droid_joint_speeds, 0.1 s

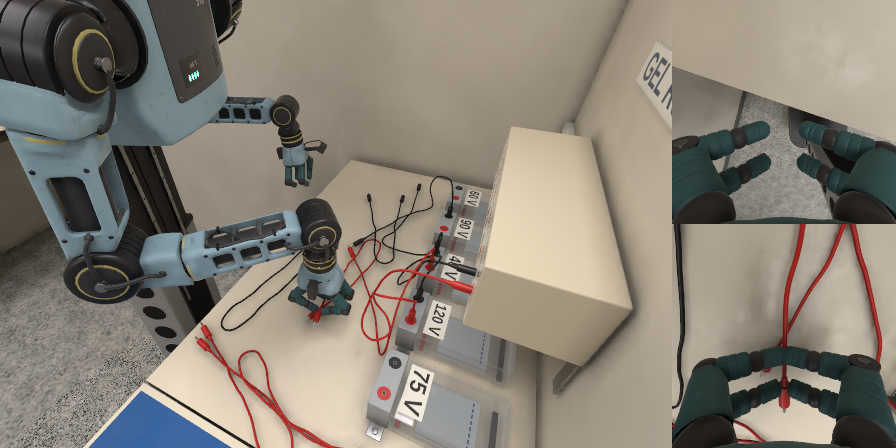R joints -13 8 -18 110 3 -95 33, 323 -161 19, 0 0 -100, 97 -23 0, 0, tips 19 -4 107, 19 5 107, -19 10 106, -19 -10 106. L joints -47 4 2 137 4 -82 88, 224 246 56, 14 -1 -99, -6 -100 0, 24, tips 19 20 109, 19 -20 109, -19 -20 109, -19 20 109. Torso joints 884. Base. Camera 386 -580 580, -6 78 -63, 100 7 -2

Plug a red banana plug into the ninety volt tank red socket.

[-0.16, -0.01, -0.12, 0.59, -0.12, -0.45, 0.09, 1.00, 0.000, 0.000, 0.000, 0.000, 0.000, 0.000, 0.000, 0.000, 0.000, 0.000, 0.000, 0.000, 0.02, 0.00, 0.00, -0.01, 0.00, -0.01, 0.00, 0.79, 0.000, 0.000, 0.000, 0.000, 0.000, 0.000, 0.000, 0.000, 0.000, 0.000, 0.000, 0.000, 0.000, 0.000, 0.000, 0.00]
